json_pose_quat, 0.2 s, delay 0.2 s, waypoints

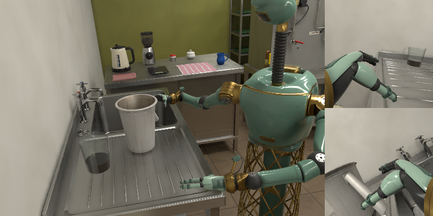R 89 -589 1033, 96 29 -5, 29 -92 27, 81, tips 13 -11 103, 17 88 104, 3 89 105. L 469 -149 965, -11 -88 -47, -89 30 -34, 81, tips 13 10 103, 18 -89 104, 3 -89 105. Camera 1132 251 1600, -72 -56 -41, -58 81 -7
{"right": {"position": [0.089, -0.589, 1.033], "rotation": [0.008, -0.697, -0.204, -0.687], "gripper": 0.081, "thumb": [0.013, -0.011, 0.103], "index": [0.017, 0.088, 0.104], "middle": [0.003, 0.089, 0.105]}, "left": {"position": [0.469, -0.149, 0.965], "rotation": [0.311, 0.428, -0.743, 0.410], "gripper": 0.081, "thumb": [0.013, 0.010, 0.103], "index": [0.018, -0.089, 0.104], "middle": [0.003, -0.089, 0.105]}}

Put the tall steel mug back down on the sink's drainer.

{"right": {"position": [0.090, -0.587, 1.033], "rotation": [0.006, -0.696, -0.202, -0.689], "thumb": [0.013, -0.010, 0.103], "index": [0.018, 0.088, 0.104], "middle": [0.003, 0.089, 0.106]}, "left": {"position": [0.469, -0.150, 0.966]}}
